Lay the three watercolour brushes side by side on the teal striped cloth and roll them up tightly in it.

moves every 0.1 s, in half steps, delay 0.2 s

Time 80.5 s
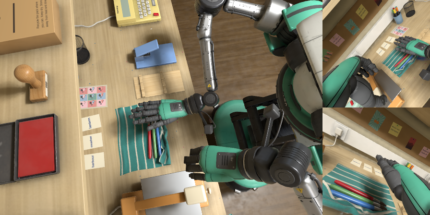C570 R498706310452585478413450497028t556604574i526642599m505653602r482645597l460623585e542652402 L532652271500600500599500486059t515490624i521416625m504416625r488415622l473413610e604637206

Rt501424545i498473521m501465521r506409505l511437514
Rt458409540i498473517m501464517r507410466l517422485
Rt445427522m501475508r505444450l514442462
Ri499489505m501485503r502483464l511477464
Rt480480497i500497501m500493500l505497484
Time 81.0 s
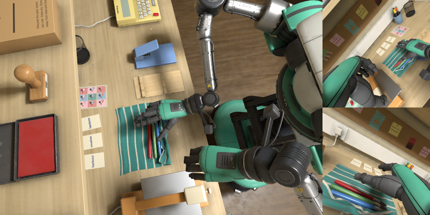C570 R498707310452585478413450497071t564533619i524616620m506621623r488557605l468562600e542652402 L532652271500600500599500486059t515490624i521416625m504416625r488415622l473413610e604637206

Rt491492498m500497500r500500494l502500494
Rt493497499l501500495 Lt500501500i500498500
Rr500500498l501500498 Lt500505501i501493501m500497501r500507499l500502500
Rt497500500r500500499l500500498 Lt500513501i501489501m501489501r500527489l502518499
Lt501518499i502483499m502483500r502543465l506542484
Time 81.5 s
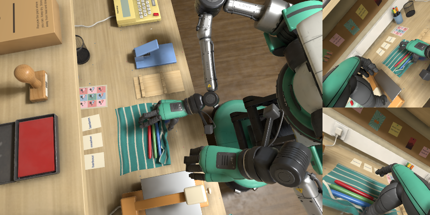C570 R498707309452585478413450497096t517488623i524603625m506606625r490540567l479539561e542652402 L532652271500600500599500486060t515491624i521415626m504415625r488415622l473413610e604637206

Lt501516498i502485498m502482499r502536450l507545461
Lr502517458l503527454
Ll501508469
hold
Lr500500498l500499496
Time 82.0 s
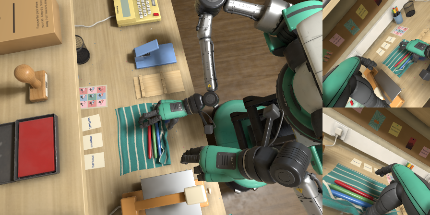C570 R498707309452585478413450497096t515488623i524603625m506606625r490540566l479539560e542652402 L532652271500600500599500486096t515511623i523395624m506395625r490460573l479463575e604637206

R496498507502500492500t500502501i500501500m500499500 L488510505500498496500t500496501i500502501m500501500l501499496
R490496519508498477500t500506502i500498501m500497501r500500499l500500499 L467532512500492487500t500491503m500503501r500500498
R482494529511496467500t500502501i500499500m500498500r501500500l501500500 L450548519500488479500t500494501m500503500r500500499e450488526
R481494531511494463500t500505501i500496500m500495500r500500501 L443554522500486478500t500495500i500506501m500505500
R481492531510494460500t500504500i500499499m500491499r500500501 L444552520500486478500t500497500i500511501m500509500
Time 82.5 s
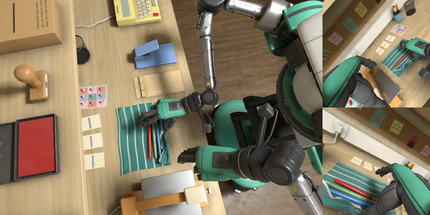C570 R498707311457588480410456496096t515490624i524603625m506605625r490540566l479539559e543651404 L529654272504600500599496488096t515508624i524395625m506395625r490460566l479461560e601637207

R482492529510496460500t500505500m500495500 L445556519500486478500t500496500i500505500m500505500
R482494529511496463500t500504500i501498498m500495500 L445554519500486479500t499495500i500506500m500508500
R482496529511496463500t500504500i501497498m500495500 L444554520500486479500
R481496531512494461500t500505500i500504499e500486496 L444554520500486478500t500493500i500509500m500509500
R482494529512494461500i500511499m500495500e498488487 L445554519500486478500t500499500i500499500m500501500e444508550
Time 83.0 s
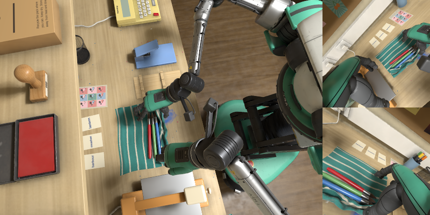C570 R494706319490599489401489489085t515497624i523596627m506597625r490540567l479539560e546646410 L516668277524597502597476500081t515501625i523405626m506404625r490460566l479461560e586636216

R482498529512494461500t500508500m500495500e493496483 L449556516500486479500t500494500i500501500m500502500r500500499l500499499e450510553
R482496529511496463500t500504500m500495500 L452556513500486479500t500497500i500502500m501504500r500500501l500499500e454514553
R484502530512496464500t500508500m500491500 L461566506500488482500t500492500i500509500m501510500r500500501e462526541
R483500527512496464500t500504500m500495500 L467570498t500497500i500510500m500506500r500500501l500500501e476528524
R489514521511494467500m500495500 L479582489499498497500t500497500i500508500m500505500e488534505
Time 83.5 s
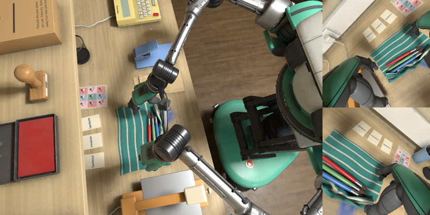C570 R491706327524597499404524486075t515505625i524602626m506589625r490540567l479539560e545644406 L503682282543590506590457512069t515494625i523410626m506411625r490460565l479461559e572639230

R493528517507496479500t500503500m500495500 L487586482500498500500t500497500i500503500m500503500e497536492
R498542512504498488500 L494588481i500502500m500503500e499540488
R503546508t500503500 L499582486t500497500e502534488
R504532502t500503500 L503568495i500503500m500502500l500500499
R504518502t499500500i500501500m500499500r500500499 L505556498t500493499i500504499m500504499r500499498l500500498
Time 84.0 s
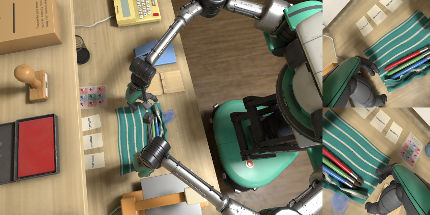C570 R489711333547588507413547485065t515511625i524602626m506580625r490540567l479539560e542648399 L497705279547588508587453515053t515488625i523420626m506420626r490460566l479461560e568649232

Rt500505499i500499500m500497499r500500498l500500499 L503536499t500499500i500501500m500501500r500499500l501500500
Rt500510499i500496501m500494499r500500497l500500497 L500518500i500498500m500499500l500500501
Rt500501500i500498500m500501500r500500501l499500500 Lt500502500r500500501
Ri500493500r500500501l500500501 Ll500500501
Ri500489500
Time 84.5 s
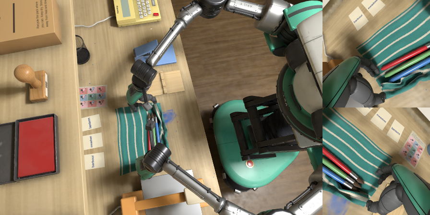C570 R489713333544589507412545485055t515518624i523601626m506575624r490540564l479539558e542649400 L498715279546588508587453515049t515485625i523422626m506421625r490459566l479461559e568653231

Ri500489500
Ri500490499
Ri500489500
Rt500503500i500501500m500498500
Rt500499500i500499500m500501500
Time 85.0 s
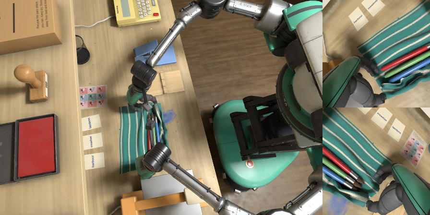C570 R489714333545589507412546485053t515514624i523586625m506579625r490540566l479539559e542650400 L498715279546589507587454515050t515486624i523421626m506421625r490459566l479461559e568653231

Rt500499500i501500500m501500500
Rt500499500i500495500m500501500
hold
R490498497
R480498496i500499500
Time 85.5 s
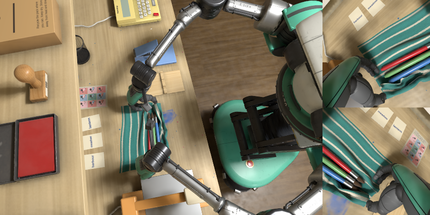C570 R489715333546588507413547485051t515514624i524581625m506579625r490540566l479539559e542650400 L498715279546588507587453515050t515486624i523421626m506421625r490459566l479461560e568653231

R473498495
R475496496
R484484496
R498474499
R512476502 L501498498
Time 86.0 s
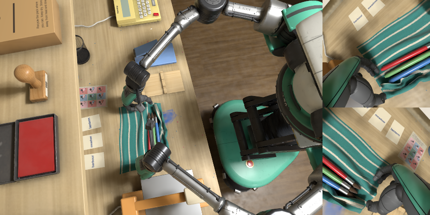C570 R484714332546588507413547485050t515514624i524579626m506579625r490540566l479539559e541650396 L498715279546588507587453515050t515486624i523421626m506421625r490459566l479461560e568653231

R525490504 L501496498
R529498504
R529502504
R523506503
R512514502e502498505
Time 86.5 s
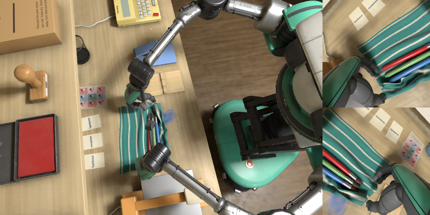C570 R488710333546589508413547486050t515514624i524579626m506579625r490540566l479539559e542649399 L498715278546588508587453515050t515486624i523421626m506421625r490459566l479461560e568653231

R506518501
R503518499
R503514499
hold
hold
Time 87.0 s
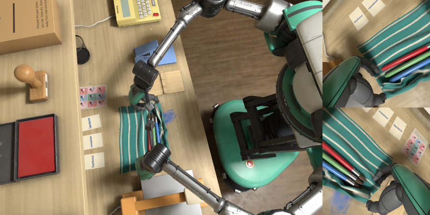C570 R491714333546588508413547485050t515514624i524579626m506579625r490540566l479539559e542649401 L498714278546588508587453515050t515486624i523421626m506421625r490459566l479461560e569652231

hold
hold
hold
L501498503
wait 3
R514498503 L515498501
R529498504 L531498505
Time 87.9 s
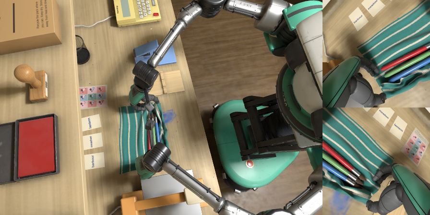C570 R491714333546588507413547485050t515514624i524579626m506579625r490540566l479539559e542649401 L498714279546588508587453515050t515486624i523421626m506421625r490459566l479461560e568652231

R537498506 L540498505
R537498506 L539498507
R537500506 L539500507
R536500505 L539500507
R536500505 L538500504e516492482
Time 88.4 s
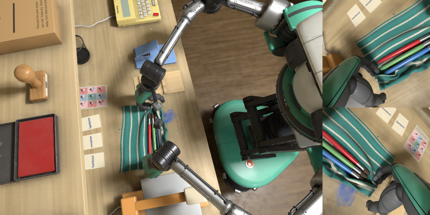C570 R497714335546589507413546486050t515514624i524579626m506579625r490540566l479539559e544649406 L505714280546588508587453515050t515486624i523421626m506421625r490459566l479461560e572652226

R536498505 L537498506
R537498506e510488519 L539500507
R536500505 L539500507
R536500505 L538500504
R534500504 L536498505
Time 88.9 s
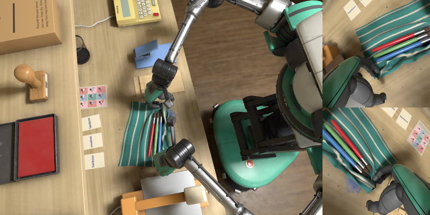C570 R506714336546589507413546485050t515514624i524579626m506579625r490540566l479539559e546648411 L515714281546588508587453515050t515486624i523421626m506421625r490459566l479461560e576651222

R522498505 L522498505
L510498503
hold
hold
hold
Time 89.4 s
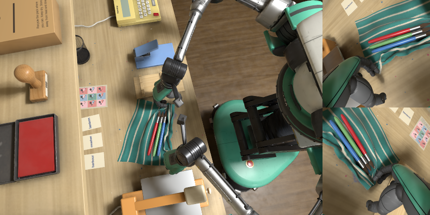C570 R513714337546589507413546486050t515514624i524579626m506579625r490540566l479539559e548647415 L522714283546588508587453515050t515486624i523421626m506421625r490459566l479461560e579651219

R495484497499498502500t500501500 L494484499500504504500t500499500i500501500m500501500
R488468496498494508500t500503500i500497500m500498500 L488468498500508509500t500497500i500503500m500503500
R488458496496486516500i500498500m500499500 L488458498500514518500t500496500i500502500m500502500l500500499
R494460499492480523500t500508499i500496499m500496499r500500498l500500498 L494460499499518524500t500492499i500504499m500504499r500500497l500500498
R496460500491478529500t500503500i500496500m500496500r499500500l500500501 L496460500499522529500t500497500i500504500m500503500r500501500l501500500
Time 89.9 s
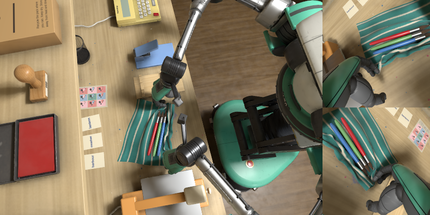C570 R511710337543590508412543483047t515516624i524578626m506578625r490540566l479539559e549645415 L520710282543590506589457511047t515484624i523422626m506422625r490459566l479461560e580649218

R496460500491476529500t500502500i500498500m500499500l500500501 L496462500498524530500t500497500i500503500r500501500l501500500
R496462500491476529500t500506499i500496500m500497500r500500499l500500499 L496462500499524531500t500501500r500500501l500500501e529490479
R496466500491478527500t500502500i500497500m500497500r500500501l501500500 L496464498500522530500t500499500i500501500e532490478
R498476499495486518500t500502500i500498500m500498500r501500500 L498478499500514518500t500494499i500504499m500503499r500499499l500500499
Rt501507499i500496499m500496499r500501499l500500499 L498490499t500501500i500501500m500501500r500500501l500500501
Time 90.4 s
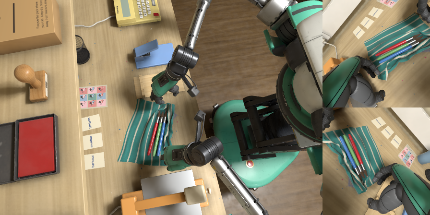C570 R509702336521598507409522464039t515521624i524574625m506575625r490540566l478539559e553644422 L518702282522598499597478495038t515479624i523426626m506426625r490460566l479461559e585647214

Rt500499500i501500500m500501500r500500501l500500501 Lt500496500i500503500m500503500r500500499l500500499
Rt500504500i500498500m500498500r500500499l500500499 Lt500501501i500500501m500501501r500500501l500500501
R500500500t499496501i500502501m500500501r500500501l500500501 Lt500497500i500502500m500501500r500500499l501500500
Lt500501500i501500500r500500501l500500501
R487506500501504494500i500501500 L494510499499498493500t500501500
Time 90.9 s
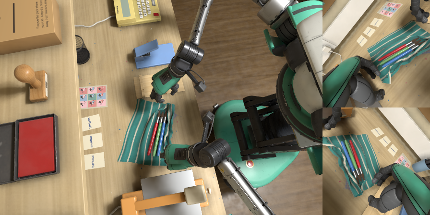C570 R508699336513599506410514458030t515525624i524570625m506572625r490540565l479539559e555644424 L517699282514599498598486489033t515477624i523429626m506428625r490460566l478461559e588647212

R460520499504510484500 L479526498500494479500i500499500
R439532500508516477500t500499500e466498448 L465542498499490468500
R430536499509518473500 L459546496497486462500
R433534499509518473500 L468548497497488467500
R439534500509518475500 L479548498500492479500
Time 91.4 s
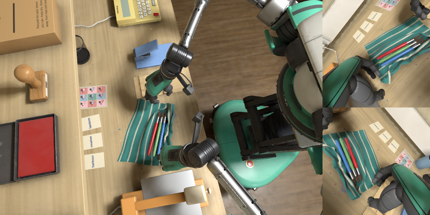C570 R500704336525596508410526465034t515523624i524571625m506571625r490540566l478539559e549644415 L513705281530596499595470494034t515477624i524429626m506429625r490460566l478461560e579648219

R455536499508514481500 L489546499500496491500
R475540500 L496538500
R491538500 L500524500e495502504
R497532501 L502512501
R496520500499498502500 L506500501499498502500
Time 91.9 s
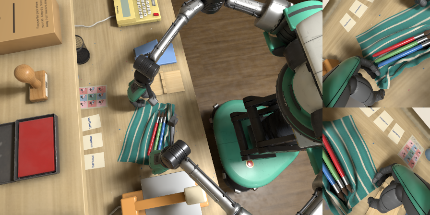C570 R489712336542590511413543477034t515522624i524571625m506571625r490540566l478539559e543648404 L509715281543591500590457499034t515477624i524429626m506429625r490460566l478461560e574652223

R487510495500492500500 L514500503500494500500
R480502492500488500500 L519498503500492500500
R477500492500486500500 L521500502500490500500
R476500494499486502500i500502501 L521500502500490500500
R477500492499484502500 L522500505500490500500
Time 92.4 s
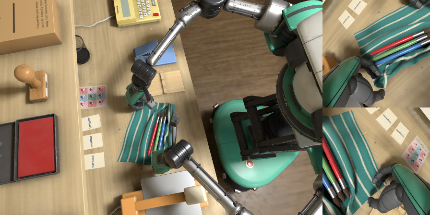C570 R487717335541590512414543473033t515522624i524570625m506571625r490540566l478539559e542651401 L511717281542591501591458502034t515477624i524429626m506429625r490460566l478461560e575652222

R477500492500484500500i500503501m501501501 L522498505500490500500
R477500492500486500500 L521498502500490500500
R477500492502486501500m500501500 L521498502500490500500
R477502492501486503500i501504500 L520500504501490498500l501500500
R481502492500488500500 L517500502501492498500
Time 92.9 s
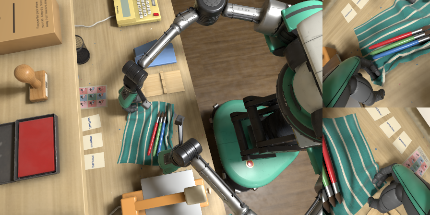C570 R480716333539591518418542461033t515522624i523570626m507571626r490540566l478539559e540653394 L517716282541591505590458511034t515477624i524429626m506428625r490460566l478461560e578651220

hold
R496500498500498500500
Ri500504501
Ll500500499
Ri500504501 Ll499500499
R502488501e500484500 L501488498
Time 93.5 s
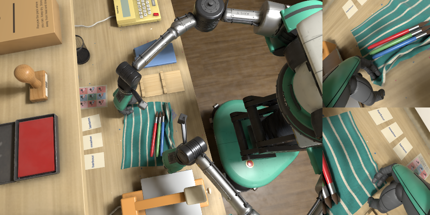C570 R477716332537591520421542455034t515522624i524570625m506571625r490540566l478539559e540654391 L520716283542591507589458514034t515477624i524429626m506428625r490460566l479461560e578651219

R501464498i500505500e504476502 L501468498
R502452488498494504500i500502500 L496454507501504503500
R504460471495482506500i500498500 L486456522500512504500l500500501
R505480455491472509500i500497500 L475466539500520504500
R504492446488466510500 L467478550500528504500e465488540
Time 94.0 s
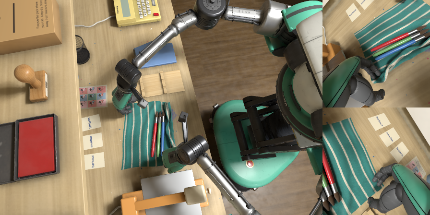C570 R477710330535591521422541453036t515522624i524575626m506572625r490540566l478539559e540651391 L519710284541591506590459513034t515477624i524429626m506428625r490460566l478461559e579650219

R504498441490464511500 L467492550500528504500e468492540
R507498440489464512500 L472506540500522504500
R507498440487464511500 L485522524500514504500
R507500440487464511500 L494536511
R505504444487466511500 L497538501
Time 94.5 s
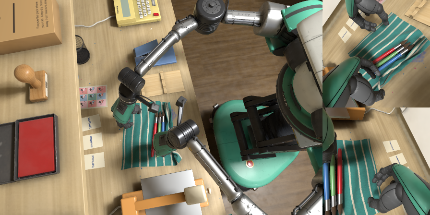C570 R478708315519596520439527425035t515522624i524572626m506572625r490540566l478539559e539653386 L512708295538592497592462493034t515477624i524429626m506428625r490460566l478461560e571648228

R504508450490466511500 L500534500
R502520465492476507500 L500522500
R502536479495488504500
R501544494e499516497
R501540498 Lm500498501
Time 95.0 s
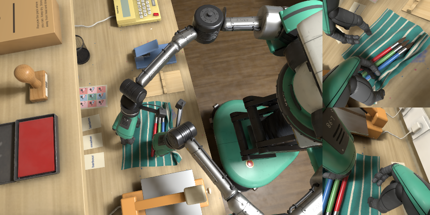C570 R478713304508598516457517411035t515522624i524572626m506572625r490540566l478539559e539658381 L511715295537593497593463493033t515477624i524429626m506430624r490460566l478461560e570651228

R500526500
R500512500 Lm500497502
Lm500496502
hold
hold
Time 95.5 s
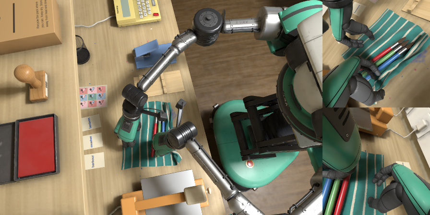C570 R478718303507599515457517411034t515522624i523571625m506572625r490540566l478539559e539660381 L511715295537593497593463493033t515477624i524429625m506430625r490460566l478461560e570651228

L504500500m500496501
L509498500
L514500499m500496501
L518502500
L522504500m500498500
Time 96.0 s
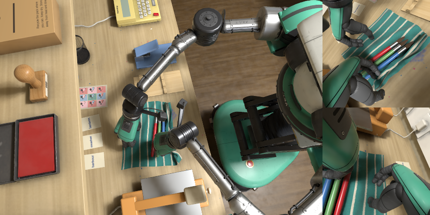C570 R478718303507599515457516411034t515522624i523570625m506572625r490540566l478539559e539660381 L512715295537593497593463493034t515477624i524429625m506428626r490460566l478461560e571651228

Ri501502500 L527504501e507496490
Rm500500501 L530504500m500499500e511492488
L531504501
Ri500502501 L533500502m500499500
Ri500502501 L536500501m500501500
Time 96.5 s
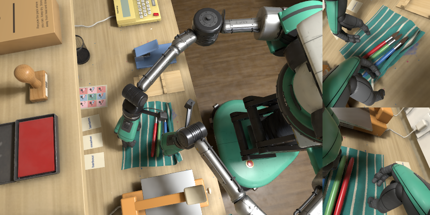C570 R478718303507599515457516411034t515522624i524571625m506571625r490540566l478539559e539660381 L520715295537593497593463493035t515477624i524429625m506427626r490460566l478461560e573650225

L536500501
Rm501501500 L533500502m500502500
L531500501
L533500502
L534500500
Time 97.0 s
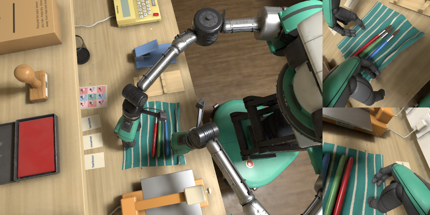C570 R478718303507599515457516411034t515522624i524571625m507571625r490540566l478539559e539660381 L528716296537593497593463493034t515477624i523429625m506428626r490460566l478461560e577650221

L531500501
L520500501
Rm499501500
Ri500503501
hold
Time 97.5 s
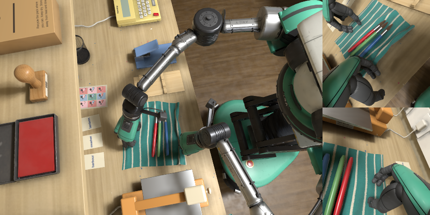C570 R478718303507599515457516411034t515522624i524571625m507571625r490540566l478539559e539660381 L535716296537593497593463493034t515477624i523429625m506429626r490460566l478461560e579651219

hold
R491506500503496499500 L503474499501502514500e515482490
R483506498503494499500i500503500m500499500 L504450500502504526500
R480506496503492499500i500504500 L505434498502506535500
R480506496502494501500 L505442498503504533500
R477504497502494501500 L503462499502502522500
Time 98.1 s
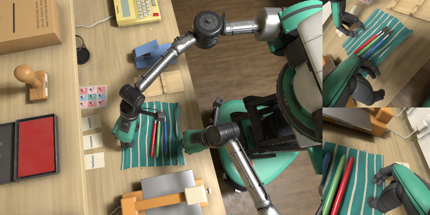C570 R476718303507599515460517410034t515522624i524570625m506571625r490540566l478539559e539660378 L535709296526596498596474491034t515477624i523429625m506429626r490460566l478461560e581648217

R478504495500494500500i500505501m500501500
R478504495500492500500
R480504496503492499500
Ri501504501
hold
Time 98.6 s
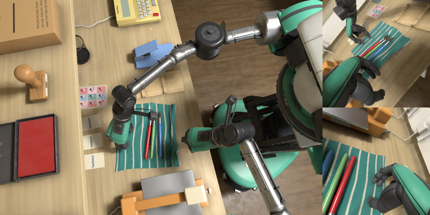C570 R470717301506599516466517407034t515522624i523572625m506571625r490540566l478539559e541662365 L535703296513599498598486489034t515477624i524429625m506429626r490460566l478461560e585646214

R499506502500500500500
hold
hold
hold
hold
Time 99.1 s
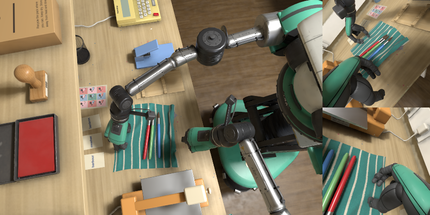C570 R470718301506599515467516407034t515522624i524571625m506571625r490540566l478539559e541662363 L535703296514599498598486489034t515477624i524429625m506429626r490460566l478461560e585646214

L498500499
L496500498
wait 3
R504482502 L475506483501496498500
R508462502t500499500i500506500m500501500 L450512467500492496500
R520452504499496502500i500502500 L435514457501490494500
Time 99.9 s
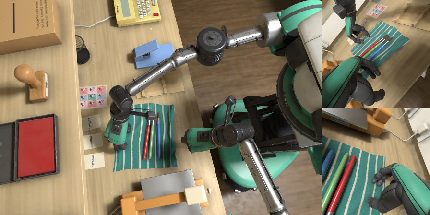C570 R470718301506599515467516407034t515522624i524571625m506571625r490540566l478539559e541662363 L535703295514599498598486489034t515477624i524429625m506429626r490460566l478461560e585646214

R540462510495492502500t500497500m500503500 L435514457500490496500e493504505
R562476519490486502500e491490611 L437514456500488496500e493502505
R581490522488482501500t500497500m500503500e500496615 L438514458498488495500e489504508
R589494524486480501500t500497500i500502499m500503500e509502608 L446518465499490497500e486506509
R592498523486480501500i500501499e515510600 L460528472499494497500
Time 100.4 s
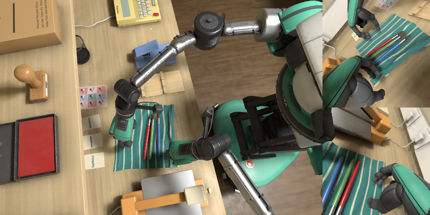C570 R477709303504599513472513405040t515520624i524575626m506574625r490540566l478539559e539658379 L520707286519598500598481497034t515477624i524429625m506429626r490460566l478461560e585648214

R590496522486480501500t501496500i500504500m500504500 L477536483
R586496521488480501500 L492542494500498500500
R556498514491486500500 L500538500
L502528501
Rt500499500 L500516500
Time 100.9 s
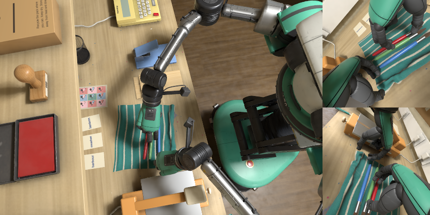C570 R499708308500600502488502401048t515516624i524579626m506579625r490540566l478539559e542660404 L511714280521598501598479502034t515477624i524429625m506429626r490460566l478461560e582651216

R500500500
Ll501500500
hold
hold
hold
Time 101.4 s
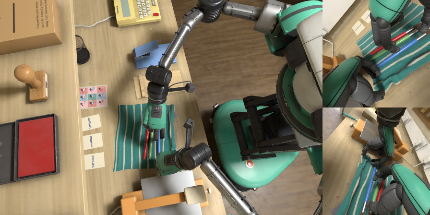C570 R502708309500600500491500400050t515514624i524579626m506579625r490540566l478539559e543661406 L511717280520598500598480502034t515477624i524429625m506429626r490460566l479461559e581652216

R499500497 L504506497
R497500496
hold
hold
Ll499500501
hold
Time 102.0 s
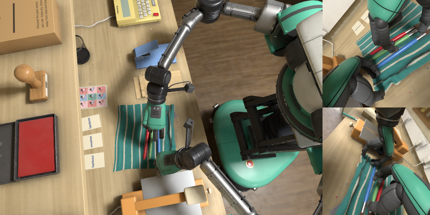C570 R502708309500600500491500400050t515514624i524579626m506579625r490540566l478539559e543661406 L511717280520598499598480502034t515477624i524429625m506429626r490460566l479461560e581652216

R505504496500492500500
R513514489500478500500
R518524482500468500500 Ll500499500
R517528480500464500500
R514528482500470500500e493514474
R508530489500482500500
R500526496 Ll500500501
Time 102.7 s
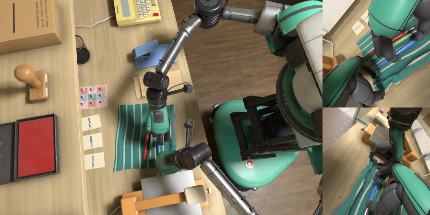C570 R505713305500600500513500401050t515514624i524579626m506579625r490540566l478539559e542665400 L511717280520598500598480502034t515477624i524429625m506429626r490460566l479461559e581652216

R489518499500500500500
R479506500
R476502499500502500500
R473500499500504500500
R471500499
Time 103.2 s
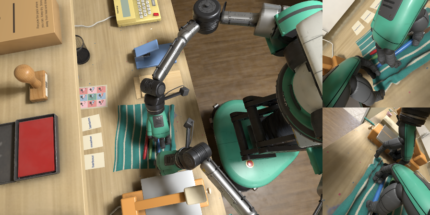C570 R504718305500600500518500402050t515514624i524579626m506579625r490540566l478539559e541667398 L511717280520598499598480502034t515477624i524429625m506429626r490460566l479461560e581652216

R471500499
R474500498500502500500
R473500499
R473500499
R473500499502502501500
